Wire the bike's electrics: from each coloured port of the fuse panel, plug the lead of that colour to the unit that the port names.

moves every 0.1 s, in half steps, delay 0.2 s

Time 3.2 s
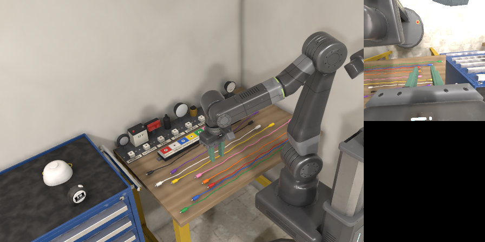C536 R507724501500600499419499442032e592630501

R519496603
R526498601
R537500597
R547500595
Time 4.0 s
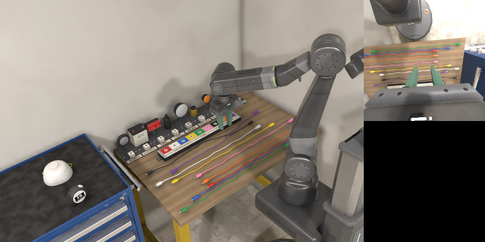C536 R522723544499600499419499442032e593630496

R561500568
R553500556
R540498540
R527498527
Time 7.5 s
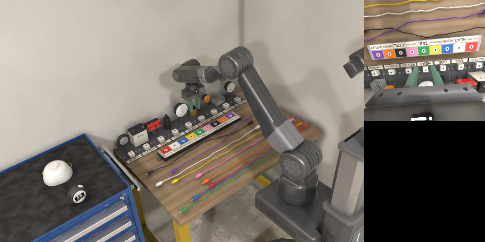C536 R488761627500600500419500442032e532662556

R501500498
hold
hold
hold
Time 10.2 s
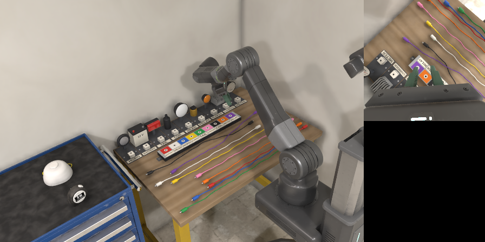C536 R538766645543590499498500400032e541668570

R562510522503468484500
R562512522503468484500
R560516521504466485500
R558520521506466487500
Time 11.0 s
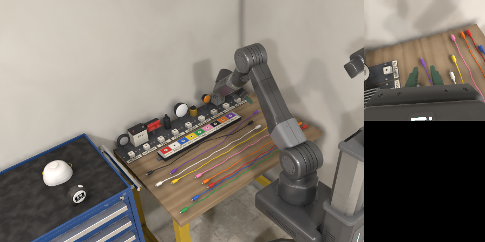C536 R564775656556578529547499412032e550668574

R530542520509470489500
R521538515508474491500
R514530509506482492500
R509522505505488497500
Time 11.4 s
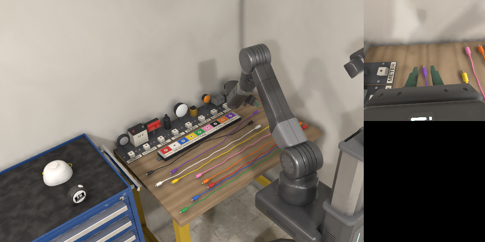C536 R571784660554570546565500424032e555671579

R505510504
R503504500
hold
hold
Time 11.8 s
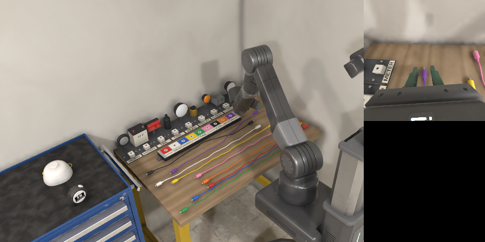C536 R573787661552568551569500428032e556673581

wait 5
R497516497500502500493
R496534499500506500500
R496538499
R498528499
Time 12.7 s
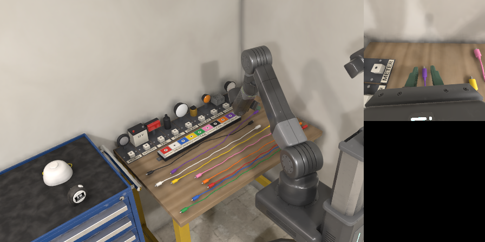C536 R572792662553569549568500426032e555677583

R501516498
R503510497
hold
hold
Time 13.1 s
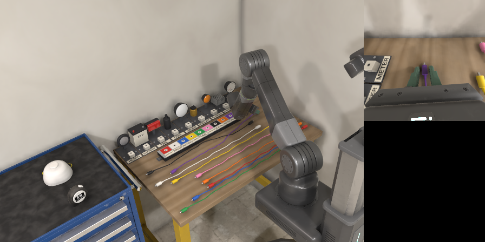C536 R572796662554569549567500426025e554680586

hold
R498498499501500498475
hold
R500498497500500500500
hold
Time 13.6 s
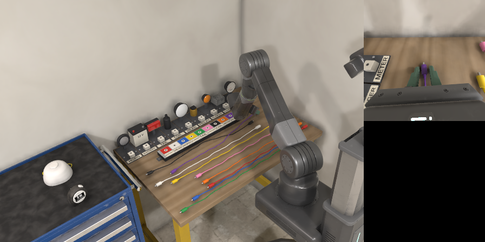C536 R572797662554568549567500426025e554680586

R501498498
hold
hold
hold
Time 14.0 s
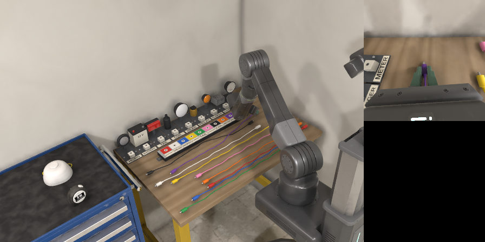C536 R572797662554568549567500426014e554680586

R498492496499502502500
R495484493496504505500
R494474492491508511500
R492470491486514517500
R490464490482518522500
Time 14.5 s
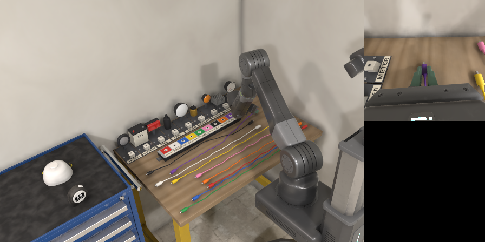C536 R571794661553572545565500424014e554677584

R487462487481520523500
R486460486483520524500
R483462486484520526500
R483464486486520527500
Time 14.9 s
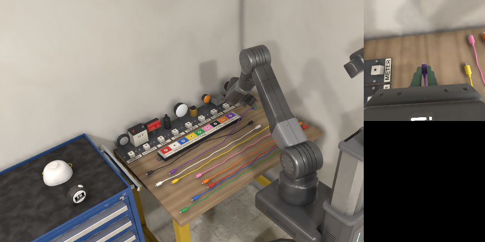C536 R568786659544586527553500415014e554671579

R483464486484520529500
R480464486484520529500
R477466487487520528500
R475468487490520528500
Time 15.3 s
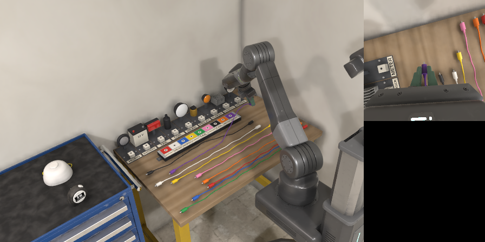C536 R564778656527596511540500408014e558667576

R475470487490520531500
R473472486490520531500
R469476487492520529500
R463482488493518531500
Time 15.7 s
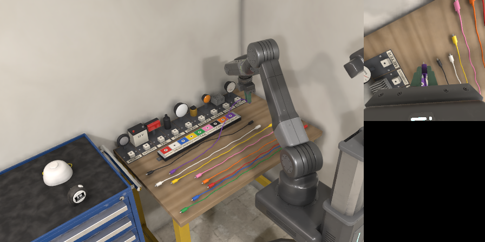C536 R558772654506600502525500403014e562663574

R463488488495518532500
R463492488496520530500
R461498491496520530500
R461508494497520532500
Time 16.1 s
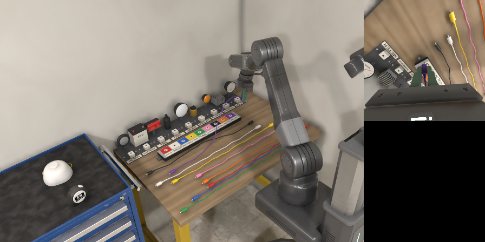C536 R550769651482598498511500401014e565662574

R464516497500520531500
R468522497502520530500
R473526498503518531500
R477530499503518531500
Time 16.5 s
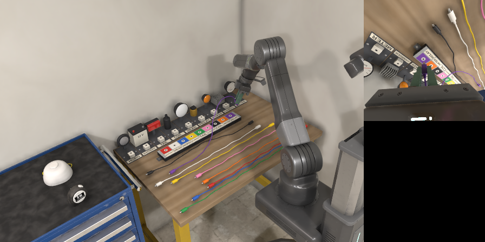C536 R542773651460592502495500400014e568662575

R479532501503520531500
R482528500504518529500
R486524499505516525500
R490518500505512517500
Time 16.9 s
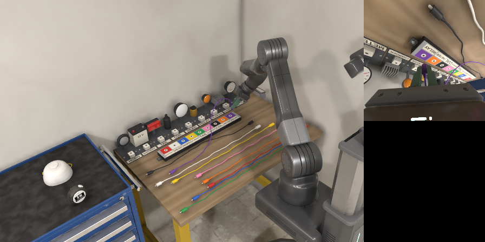C536 R537780652441580512481500402014e571665579

R494512501502506510500
R496504499501502506500
R497500497
hold
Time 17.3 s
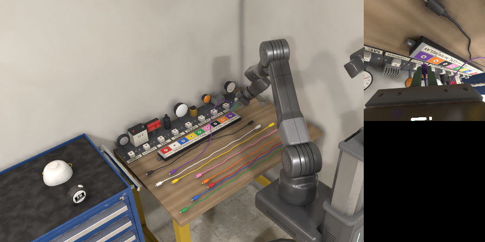C536 R536783652434573517475500403014e573668581

hold
R500500497
R500504497
R498512499
R498516499
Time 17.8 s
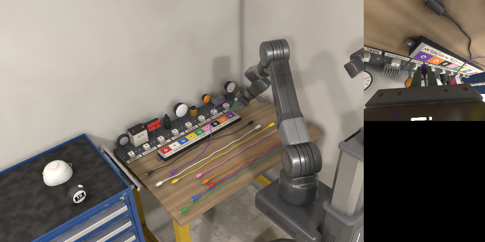C536 R535783652434573517475499403014e573668581

R498514499
R500514497
R500518497
R500522497
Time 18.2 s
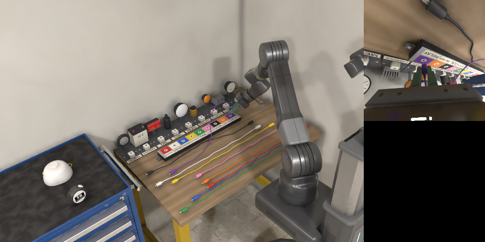C536 R535787652434573517475499403014e573670583

R500528497
R500528497
R498526496
R498520496
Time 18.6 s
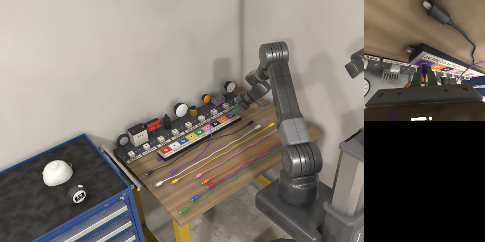C536 R535790652433572517475500403014e573672585

R498510496
R498504496
hold
hold
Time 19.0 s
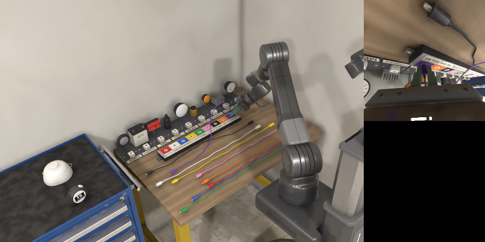C536 R535790652433572518475500403014e573672584

R500498497500500500500
hold
hold
hold
R500498497500500500510
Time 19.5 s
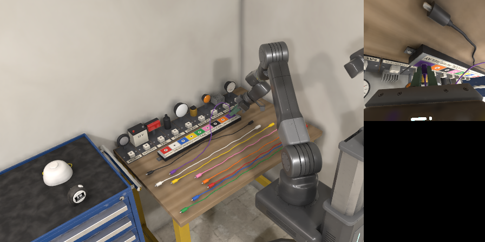C536 R535790652433573517475500403014e573672584

R500498497500500500509
hold
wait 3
R501494498500500500510
R507486495
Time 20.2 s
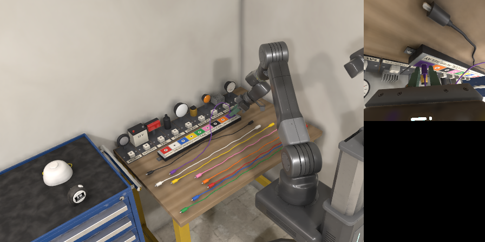C536 R535790652433573517475500403023e573672584

R514472493500502497500
R519454492499506494500
R525440492498510493500
R530432488496516489500
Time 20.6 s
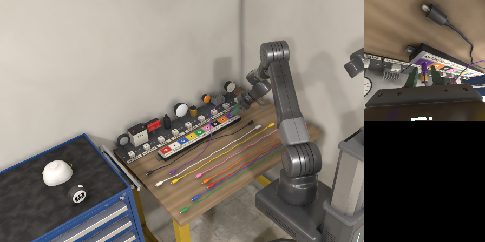C536 R538785652435574518473500404033e574667580

R530428486494522485500
R525426482492526481500
R519426477491528480500
R507428467490530481500
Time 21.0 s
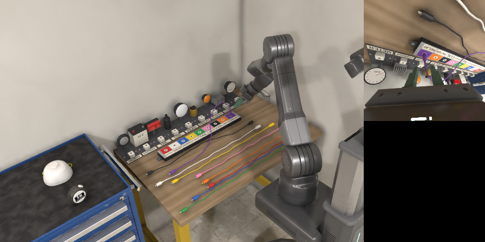C536 R544770649445580523460499408033e574654567

R493436458490530481500
R476448447488530483500
R463462441487530484500
R454476439485530483500
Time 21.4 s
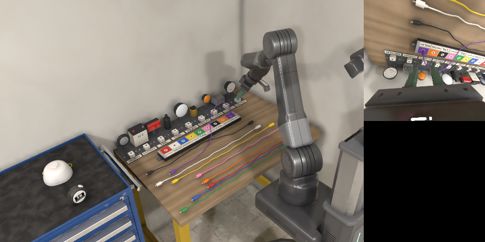C536 R545755642463589527441500420033e570644551

R448488440484530485500
R444496442485530487500
R444500442485530487500
R444502442482530488500
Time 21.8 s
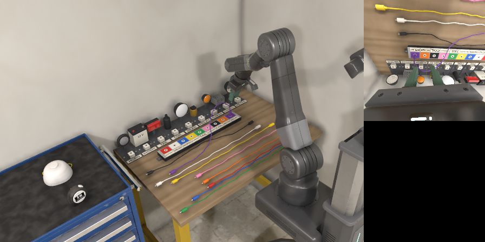C536 R534751629480595523424500435033e563640541

R443502443480530489500
R443502443481530492500
R444502442481530492500
R443502443481530492500
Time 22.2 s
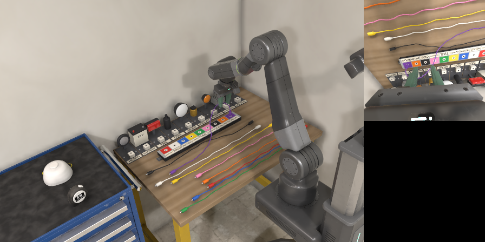C536 R521751616494599513411500454033e555641538

R443502443479530494500
R444500442480528496500
R444500442478528498500
R444500442478530498500
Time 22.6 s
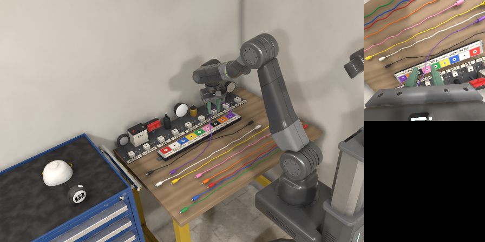C536 R508752604501600499403501476033e548643537

R445502444478530498500
R445502444479528501500
R445502444477528502500
R445502444477530502500
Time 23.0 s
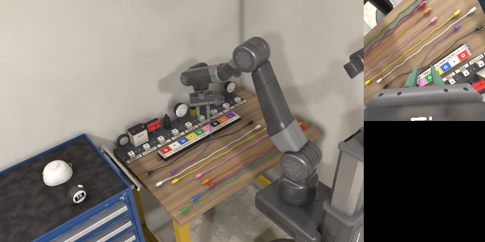C536 R495753591501598483400500499033e541646537

R443502443479530504500
R446506443481530505500
R446512446479530506500
R446520446478528508500
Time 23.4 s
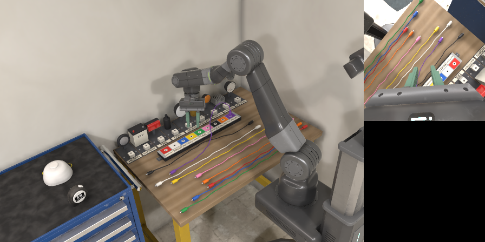C536 R482753578493594467402500521033e537648537

R449528448480528509500
R453538454481530510500
R457546457481530510500
R464554462483530512500
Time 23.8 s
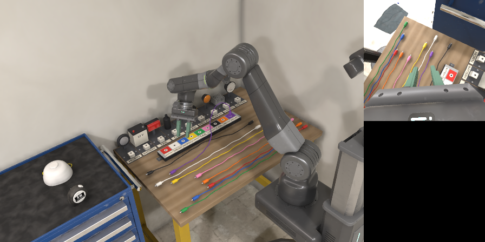C536 R470759567480588456410500543033e532651538

R468562469484530513500
R475566474483530515500
R478566479483528515500
R486560486487526513500
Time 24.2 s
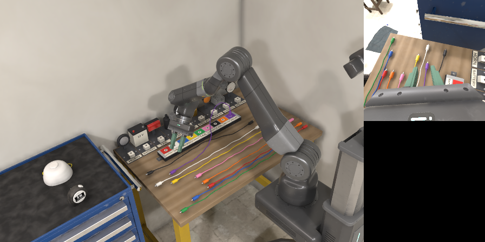C536 R462772559462579452422500562033e527657542

R490550490490522512500
R495536493494516511500
R498524496496508505500
R498512496499504502500
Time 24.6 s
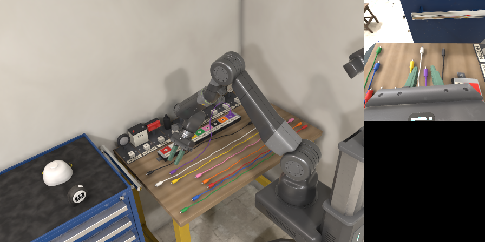C536 R458785556446570453435500576033e523663548

R500504497
R501500498
hold
hold
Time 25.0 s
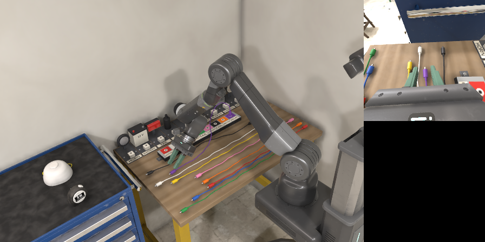C536 R457788555443568454437500578033e522665549

hold
hold
R503498500
R504498501
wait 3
R501518498500498500493
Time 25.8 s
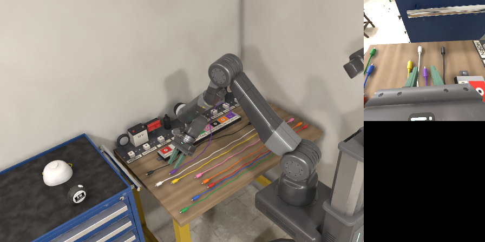C536 R458788556443568454437500578033e522665549

R500536497500496500500
R498538499
R501528498
R504518498
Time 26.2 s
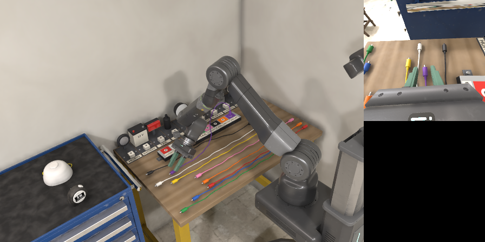C536 R457794555444568453435500576026e519669551

R503510500
hold
hold
R503500500500500500475
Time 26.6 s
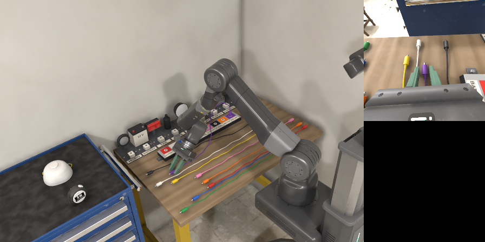C536 R458796555444568453436500576026e518671552

hold
hold
hold
R500500500
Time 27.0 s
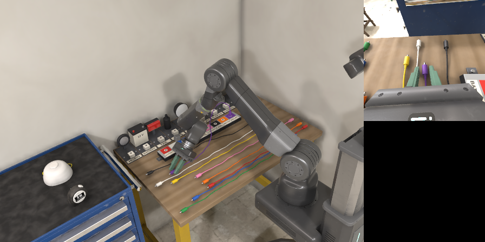C536 R458797555444568453436501576014e518671552

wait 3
R504482501503498500500
R509462505505498497500
R512440507508494491500
R517424511511490486500
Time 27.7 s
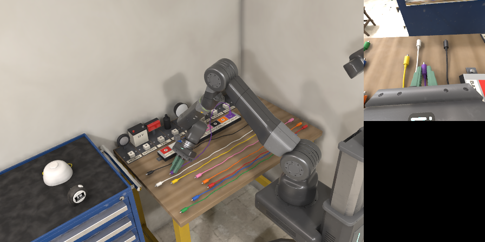C536 R458794556445569453435500576013e520668551

R523412516517488483500
R529406518518488481500
R538408523521486481500
R550416530521486481500
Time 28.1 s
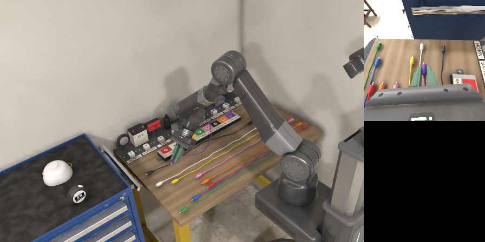C536 R462777559457579457429500571013e529655540

R565428535520486482500
R574440539520486482500
R582456541521486484500
R588470544521486484500
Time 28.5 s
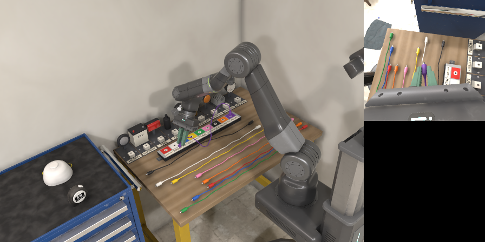C536 R474760566472590466422500563013e540645532

R590480545522486482500
R591486546524486483500
R590490551524486486500
R585490557524486486500
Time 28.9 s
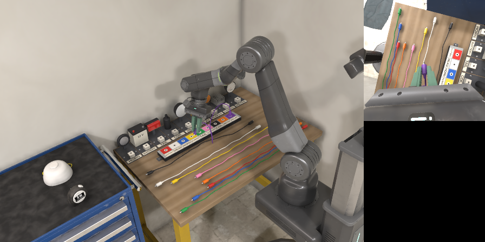C536 R493753576487597480416500555013e549640529

R572492569523486485500
R558494581524486486500
R533496592526486487500
R510496598524486489500
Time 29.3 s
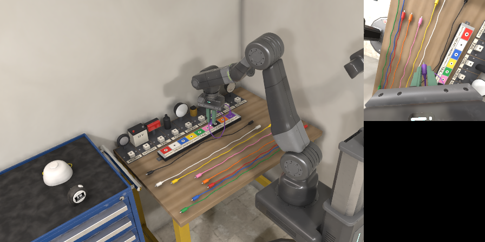C536 R510751590499600497411500546013e553639530

R487498601524486489500
R473500597526486490500
R462504593528486492500
R458506592528486492500
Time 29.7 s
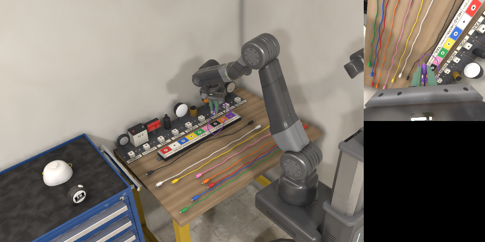C536 R511750612507599515407501536013e547644538

R457516591526486493500
R461530589526486493500
R469548583528486494500
R473562574528484494500
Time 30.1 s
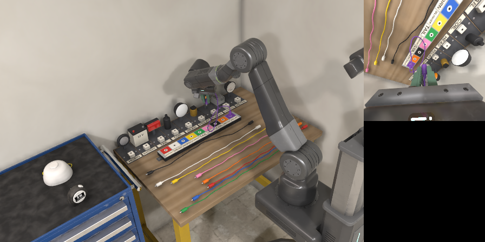C536 R502752633510593535404501527013e538652547

R482578563528484494500
R488586552528486497500
R494584536525488497500
R499576523521488499500
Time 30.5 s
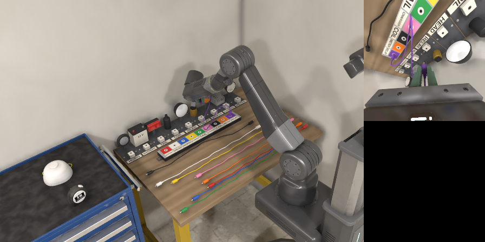C536 R496766649510583555401501516013e531664557

R501560511516490500500
R503542505510494500500
R503526503504496501500
R502514501
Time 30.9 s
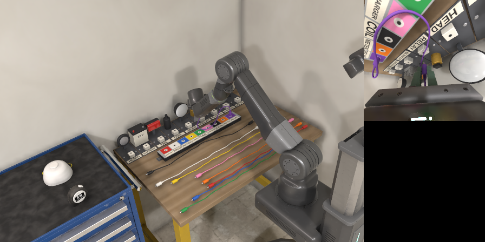C536 R496780654506574567400500509013e529672565

hold
hold
hold
R501510498
